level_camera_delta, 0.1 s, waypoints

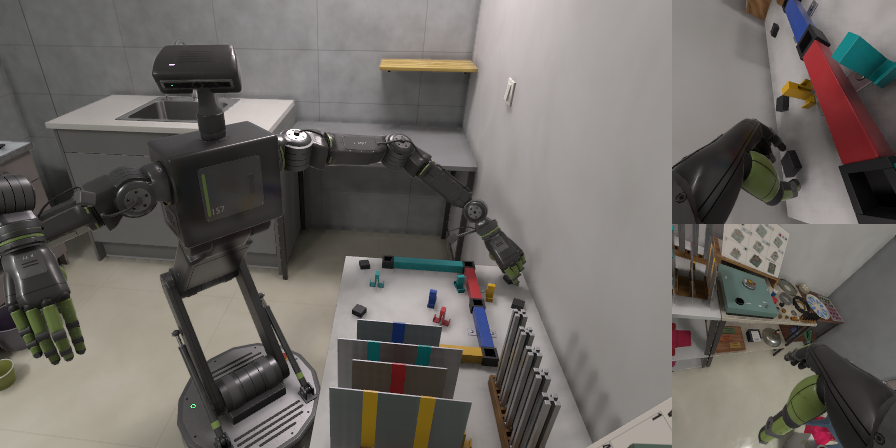R -430 485 511, 0 100 0, 61 0 -80, 96, tips 15 -12 123, 21 106 124, 4 106 125, -13 107 122, -28 104 102. L 514 774 1024, 49 87 11, -22 0 97, 30, tips 15 -16 124, 15 -78 126, 6 -44 74, -10 -40 66, -21 -39 60. Base. Camera 793, 0 50 87, 100 0 0

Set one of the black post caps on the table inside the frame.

R500500500 L500503500500499500488t500493500i500511500m500500500r500500500l500500500 B500500499
